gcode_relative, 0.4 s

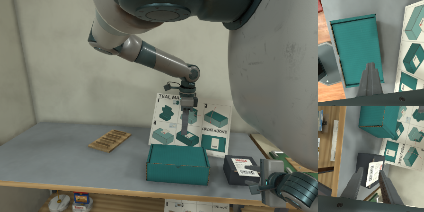R 402 -125 100, 87 -4 -50, 50 -7 87, 41. L 599 83 181, 0 0 -100, 99 -16 0, 0. Base. Camera -173 260 561, 94 -8 -32, -7 -100 3

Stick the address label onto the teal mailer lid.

T1 G91 G1 X-0.6 Y-1.2 Z-0.9 A-0.1 B-0.1 C-0.6 S41.7
T2 G91 G1 X0.2 Y0.4 Z-0.1
